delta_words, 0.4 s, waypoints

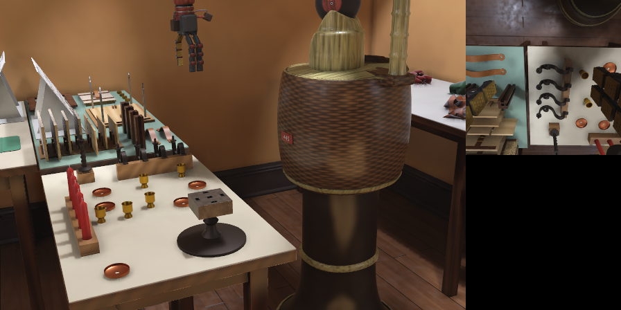R -159 301 1807, 1 100 0, 44 0 -90, 132. Base. Camera 1378, -1 32 95, 100 3 0

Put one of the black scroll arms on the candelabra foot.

R right 2 up 1 tipaway 0 B537503500
